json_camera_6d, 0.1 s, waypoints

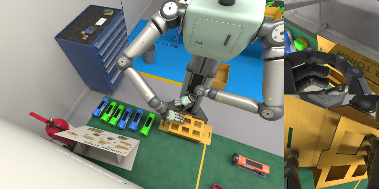R 221 197 1072, 46 52 72, 89 -29 -35, 126, tips 0 -75 146, 23 74 147, 0 74 147, -23 74 147. L 258 115 1100, -51 60 62, 85 49 22, 0, tips 0 0 145, 23 -11 109, 0 -11 108, -23 -10 108. Base. Camera 1872, -8 -54 -84
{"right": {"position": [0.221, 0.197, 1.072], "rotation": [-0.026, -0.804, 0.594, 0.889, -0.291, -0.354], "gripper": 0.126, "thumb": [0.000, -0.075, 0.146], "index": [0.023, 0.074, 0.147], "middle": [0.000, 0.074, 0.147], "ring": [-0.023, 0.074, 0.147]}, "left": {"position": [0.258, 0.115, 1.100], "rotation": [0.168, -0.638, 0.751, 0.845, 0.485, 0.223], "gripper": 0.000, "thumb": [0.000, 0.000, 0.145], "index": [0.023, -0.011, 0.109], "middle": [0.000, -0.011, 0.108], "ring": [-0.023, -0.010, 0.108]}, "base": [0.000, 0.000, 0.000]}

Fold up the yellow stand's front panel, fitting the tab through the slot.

{"right": {"position": [0.225, 0.196, 1.089], "rotation": [-0.023, -0.814, 0.580, 0.875, -0.298, -0.383], "gripper": 0.116, "thumb": [0.000, -0.071, 0.148], "index": [0.023, 0.070, 0.148], "middle": [0.000, 0.074, 0.147], "ring": [-0.023, 0.074, 0.147]}, "left": {"position": [0.256, 0.119, 1.097], "rotation": [0.165, -0.633, 0.757, 0.847, 0.484, 0.220], "gripper": 0.000, "thumb": [0.000, -0.003, 0.143], "index": [0.023, -0.011, 0.108], "middle": [0.000, -0.011, 0.108], "ring": [-0.023, -0.011, 0.108]}, "base": [0.000, 0.001, 0.000]}
